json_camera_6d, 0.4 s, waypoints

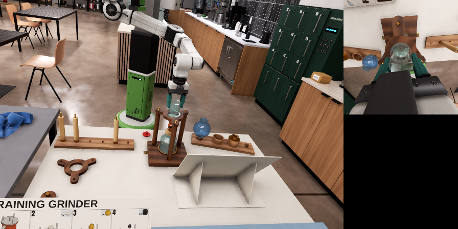R 17 -49 1179, -15 87 47, -96 -1 -28, 58. Base. Camera 818, 15 -87 -47
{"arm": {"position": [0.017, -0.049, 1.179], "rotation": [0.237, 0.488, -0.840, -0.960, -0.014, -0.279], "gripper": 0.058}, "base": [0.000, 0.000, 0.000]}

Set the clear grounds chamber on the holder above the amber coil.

{"arm": {"position": [0.016, -0.048, 1.179], "rotation": [0.237, 0.488, -0.840, -0.961, -0.007, -0.275], "gripper": 0.075}, "base": [0.000, 0.000, 0.000]}
